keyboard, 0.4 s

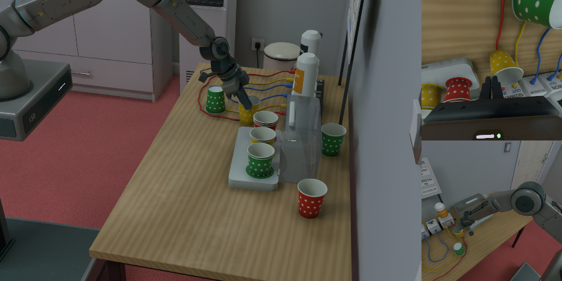R 131 774 1453, 50 87 5, 16 -15 98, 4. Base. Camera 856, 1 53 85, 100 -2 0

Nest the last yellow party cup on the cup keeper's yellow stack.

> r26 s2 e3 x3
